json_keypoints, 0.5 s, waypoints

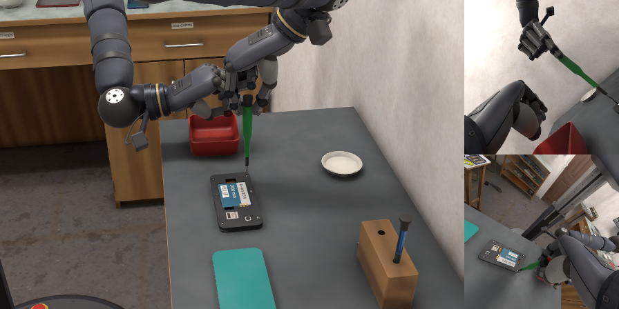R 476 -35 1020, -2 5 -100, -100 -6 1, 1, tips 14 37 124, 15 61 125, 7 45 63, -10 43 56, -22 42 51. L 464 78 961, 83 26 -49, -51 2 -86, 0, tips 21 -44 81, 17 -48 124, 6 -44 74, -10 -40 66, -23 -38 60. Base. Camera 509 -868 1489, -6 83 -56, 100 7 -1
{"right": {"points": [477.7, -40.3, 1140.3, 486.4, -34.1, 1020.3, 465.2, -35.5, 1020.6], "thumb": [14.0, 36.7, 124.3], "index": [15.5, 61.1, 124.7], "middle": [6.7, 44.7, 63.0], "ring": [-9.8, 43.1, 56.1], "little": [-21.8, 41.5, 50.9]}, "left": {"points": [364.3, 47.0, 1019.8, 459.0, 77.9, 952.3, 469.3, 77.5, 969.4], "thumb": [21.1, -44.0, 80.6], "index": [17.2, -47.9, 124.4], "middle": [6.1, -43.7, 74.1], "ring": [-10.2, -40.4, 66.4], "little": [-22.6, -38.3, 60.1]}, "base": [0.0, 0.0, 0.000]}

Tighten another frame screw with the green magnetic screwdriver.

{"right": {"points": [474.1, -44.1, 1137.0, 484.6, -43.8, 1017.1, 468.1, -32.3, 1017.3], "thumb": [17.5, 54.7, 117.4], "index": [18.4, 42.5, 117.9], "middle": [6.7, 44.8, 63.1], "ring": [-10.0, 42.4, 55.7], "little": [-21.2, 40.8, 51.5]}, "left": {"points": [364.7, 46.5, 1019.8, 459.5, 77.5, 952.2, 469.7, 77.1, 969.4], "thumb": [21.1, -43.9, 80.6], "index": [16.8, -47.8, 125.0], "middle": [5.9, -43.9, 74.8], "ring": [-9.9, -40.3, 66.1], "little": [-22.6, -38.4, 60.0]}, "base": [0.2, -0.1, 0.000]}
